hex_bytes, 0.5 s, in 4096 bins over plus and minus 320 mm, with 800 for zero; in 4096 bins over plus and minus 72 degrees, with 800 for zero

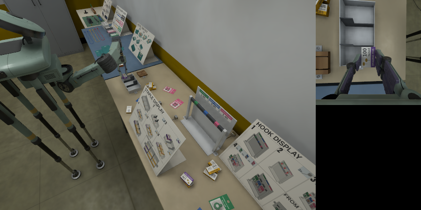R -312 769 1101, 10 94 -33, -88 -7 -46, 37. Base. Camera 847, -1 73 68, 100 2 0

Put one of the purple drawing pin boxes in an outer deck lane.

7C17F68B6800800800FFF800800800
